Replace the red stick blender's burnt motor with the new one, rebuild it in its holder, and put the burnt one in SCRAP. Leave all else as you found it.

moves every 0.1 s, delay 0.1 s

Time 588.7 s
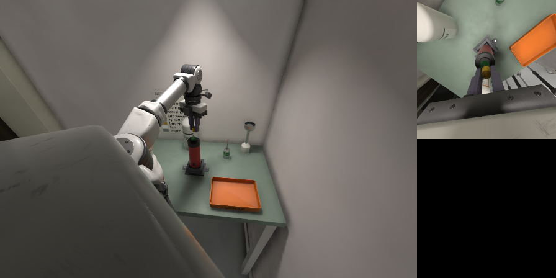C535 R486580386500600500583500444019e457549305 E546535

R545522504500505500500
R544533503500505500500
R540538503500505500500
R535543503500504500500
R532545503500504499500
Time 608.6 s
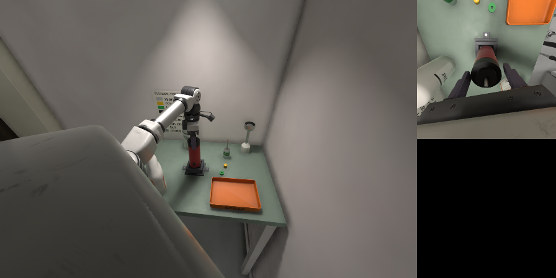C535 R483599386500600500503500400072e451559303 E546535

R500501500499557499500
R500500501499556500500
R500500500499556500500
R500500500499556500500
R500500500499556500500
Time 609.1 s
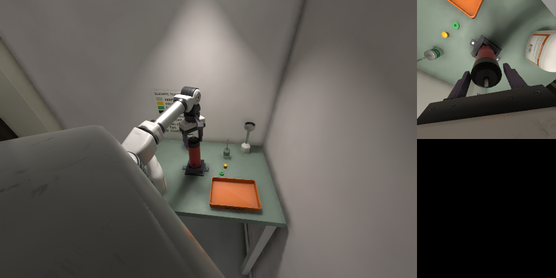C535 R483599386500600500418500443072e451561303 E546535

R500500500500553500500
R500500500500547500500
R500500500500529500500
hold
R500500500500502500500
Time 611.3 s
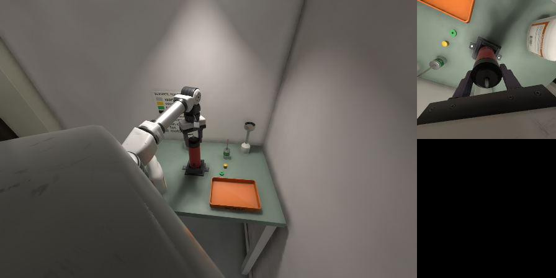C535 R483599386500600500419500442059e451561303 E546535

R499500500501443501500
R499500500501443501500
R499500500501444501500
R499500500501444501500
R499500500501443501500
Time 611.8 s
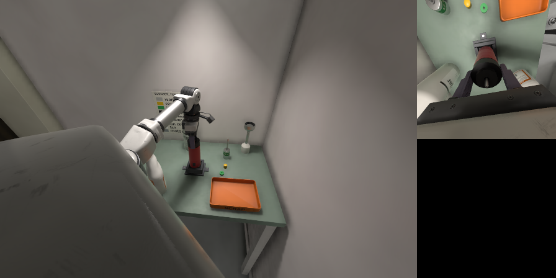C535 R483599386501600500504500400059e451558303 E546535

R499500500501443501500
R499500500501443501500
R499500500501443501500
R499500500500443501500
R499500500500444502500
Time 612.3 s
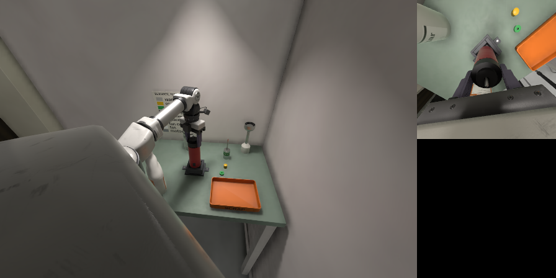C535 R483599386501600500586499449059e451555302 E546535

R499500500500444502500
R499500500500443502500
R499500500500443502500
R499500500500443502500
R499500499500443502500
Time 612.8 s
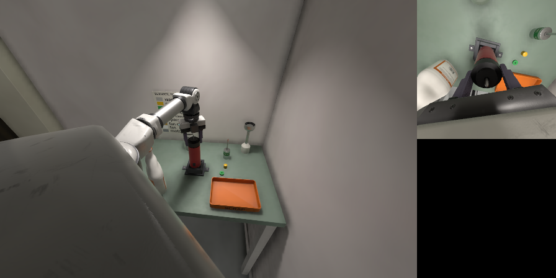C535 R483599386502600500590498544059e452552301 E546535

R498500499500443502500
R498500499499444502500
R499500499499444501500e505493502
R499500499499443501500e503499502
R499500499499443501500
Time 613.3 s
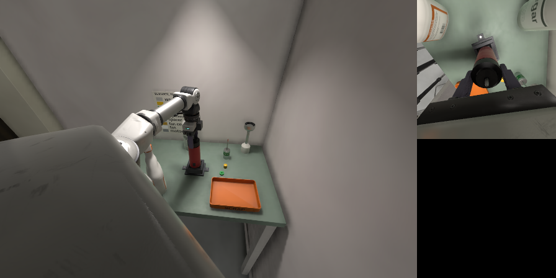C535 R483599386501600501513499599059e453547300 E546535

R499500499499444501500
R500500500499447500500e502500502
R500500500500453500500e499505502
R500500500500471500500
R500500500500488500500
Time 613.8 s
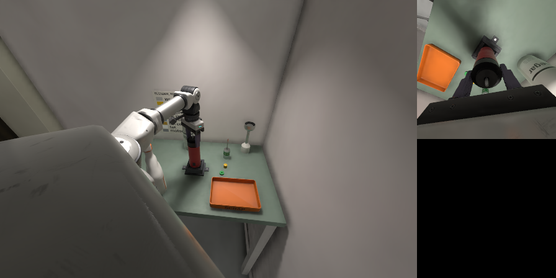C535 R483598386500600500428500570059e453547300 E546535

hold
hold
R500500500500500500514
hold
hold
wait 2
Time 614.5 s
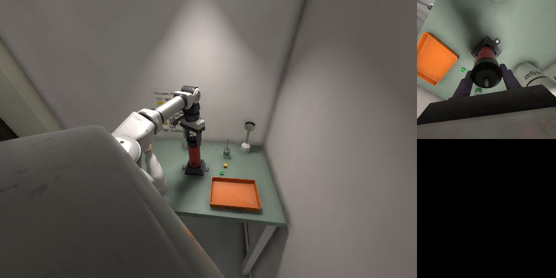C535 R483598386500600500421500561059e453547300 E546535

hold
hold
hold
R500500500500520500500
R500500500500541500500
R500501500499552500500
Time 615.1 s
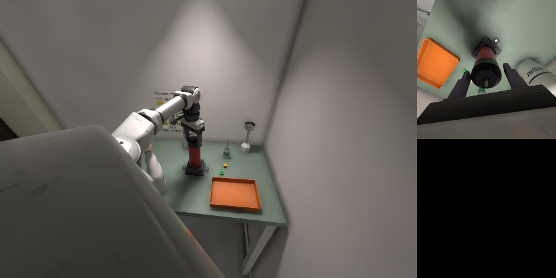C535 R483598386500600500433500574073e453547300 E546535

R501500500499554500500
R501500500499555500500
R501500500500555499500
R500500500500555500500
R499500500500555500500
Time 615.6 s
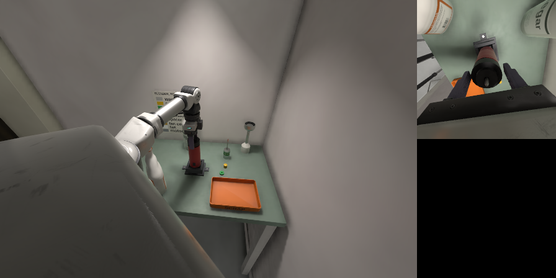C535 R483598386500600500521500598073e452551301 E546535

R500500500499555500500
R500500500499555500500
R501500500499555500500
R500501500500555500500
R500500500500555500500
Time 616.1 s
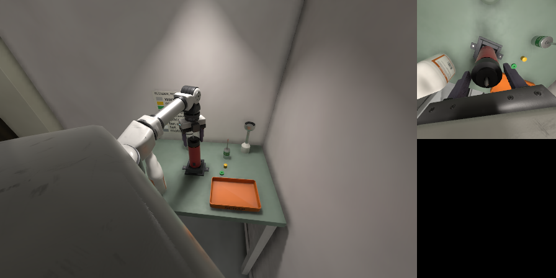C535 R483598386500600500592500538073e451554302 E546535

R500500500499555500500
R500500500499555500500
R500500500499555499500
R500500500499555499500
R500500500500555500500
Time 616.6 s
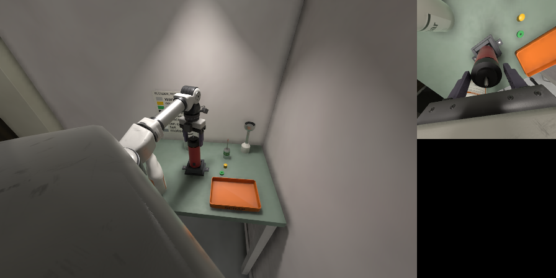C535 R483598386500600500584500446073e451557302 E546535

R501500500500555500500
R500500500500555500500
R500500500499555500500
R500500500499555500500e501496500
R500500500499555500500
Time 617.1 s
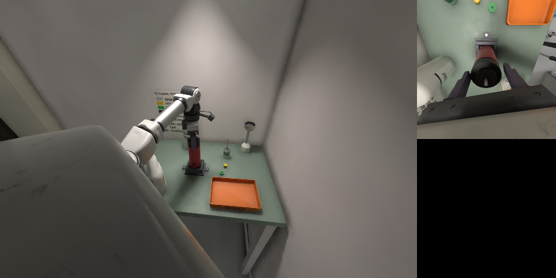C535 R483598386500600500503500400073e451559303 E546535

R499500500500555500500
R500501500499555499500
R500500500499555500500
R501500500500555500500
R500500500500554500500
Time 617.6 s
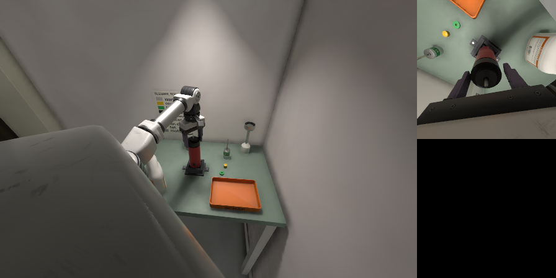C535 R483599386500600500420500440073e451560303 E546535

R500500500499551500500
R500500500499545500500
R500500500500528500500
R500500500500511500500
hold
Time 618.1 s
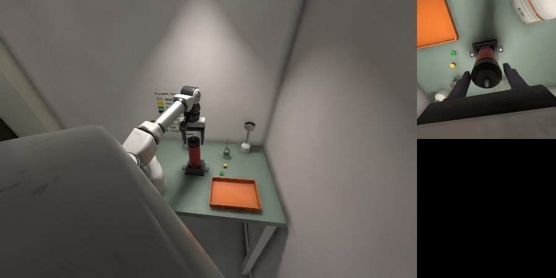C535 R483599386500600500400500507073e451561303 E546535

hold
R500500500500500500479
hold
hold
hold
hold
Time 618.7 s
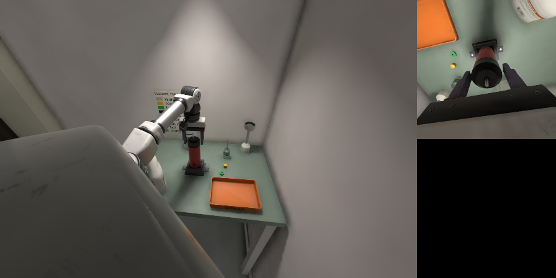C535 R483599386500600500400500507063e451561304 E546535

hold
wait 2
R500500500500480500490
R500500500501459500500
R500500500501447500500
R500500500501446500500
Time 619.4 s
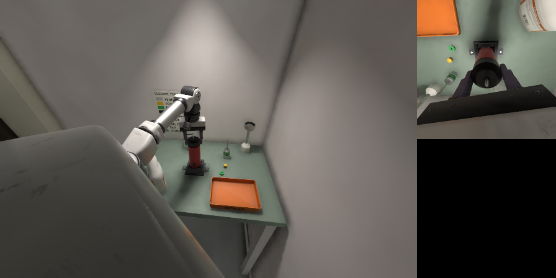C535 R483598386500600500402500481059e451561303 E546535

R499500500500445500500
R499500500500445501500
R499500500501445501500
R499500500501445501500
R499500500500445501500
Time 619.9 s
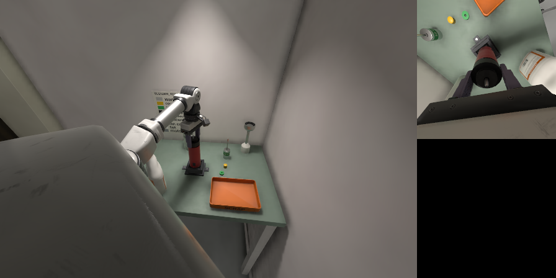C535 R483598386500600500459500409059e451559303 E546535

R499500500500445501500
R499500500501445501500
R499500500501444501500
R499500500501444501500
R499500500500445501500
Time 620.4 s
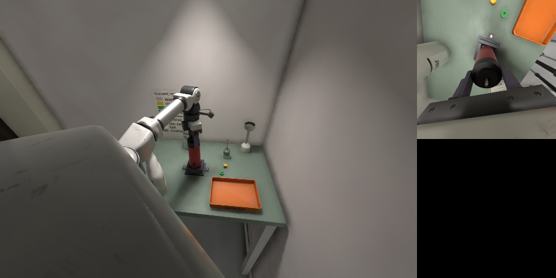C535 R483598386501600500551499414059e451556302 E546535

R499500500500445501500
R499500500500445502500
R499500500500445502500
R499500500500445502500
R499500499500444502500
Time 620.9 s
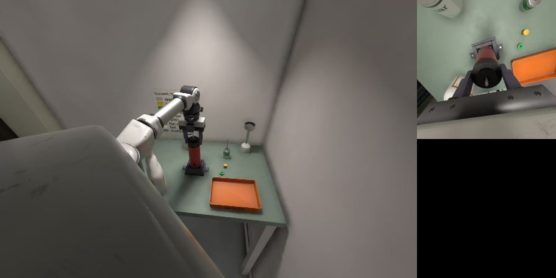C535 R483598386501600500600499493059e452553301 E546535

R499500499500444502500
R499500499500445502500
R499500499500445502500
R499500499499445502500
R499500500499445501500
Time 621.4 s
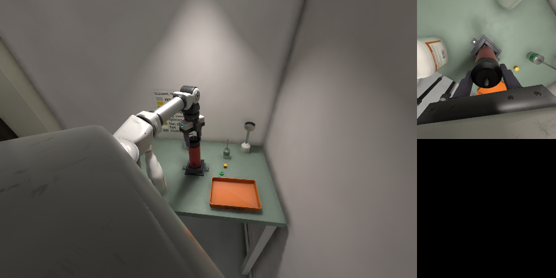C535 R483598386501600501562498578059e452549300 E546535

R499500500499445501500e503498502
R499500499499445501500
R499500499499445501500e502498501
R499500499499445501500
R500500500499448501500e501503502
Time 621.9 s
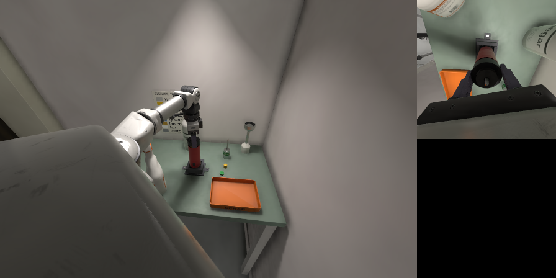C535 R483598386501600501472499596059e453546300 E546535

R500500500500455501500
R500500500500472500500
R499500500500488500500
hold
hold
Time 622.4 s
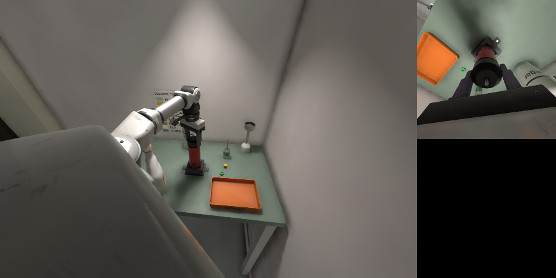C535 R483598386500600500421500561059e453546300 E546535

R500496500
R500492500
R500491500
hold
R500496500
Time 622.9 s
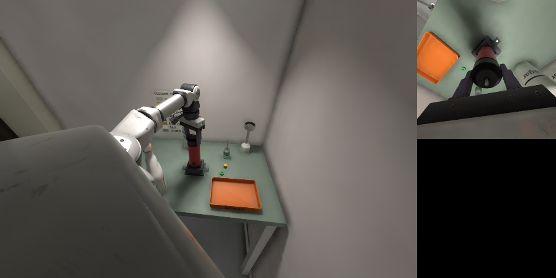C535 R483596386500600500421500561059e454545300 E546535

hold
R500499500
R500503499
R500507499
R500506500
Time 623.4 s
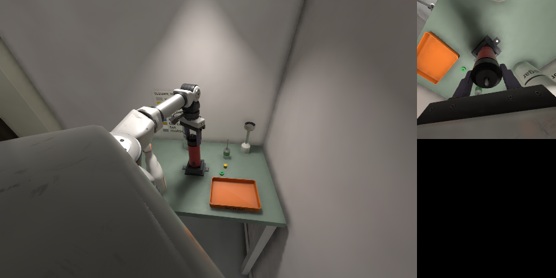C535 R483597386500600500421500561059e454545300 E546535

R500502500
hold
hold
R500501500500500500514
hold
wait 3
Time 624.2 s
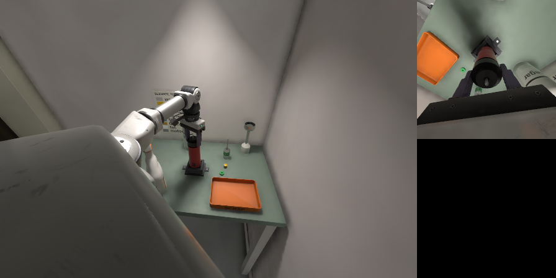C535 R483598386500600500421500561065e454546300 E546535

R500500500
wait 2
R500500500500520500500
R500500500500541500500
R500500500499553500500
R500500500499554500500
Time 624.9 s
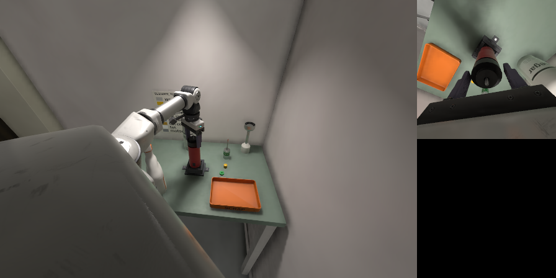C535 R483598386500600500440500580073e453547300 E546535

R500500500499555500500
R500500500500555500500e496513502
R500500500500556500500
R500500500500556500500
R500500500499555500500
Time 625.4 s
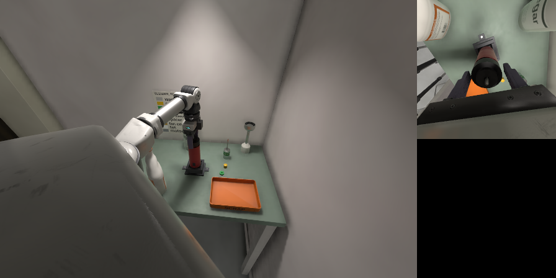C535 R483598386500600500531500595073e452552301 E546535

R500500500499555500500
R500501500499555500500
R500500500499556500500
R501500500500556499500
R500500500500555499500
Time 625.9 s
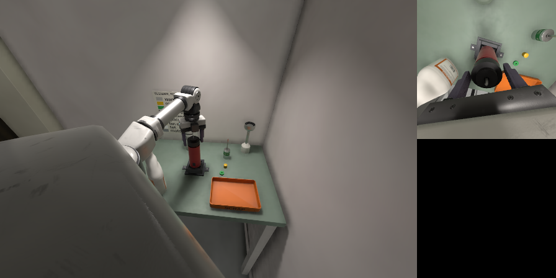C535 R483598385500600500596500528073e451555302 E546535

R500500500500555500500
R500500500499555500500
R501500500499556500500
R500500500499555500500
R500500500500552500500
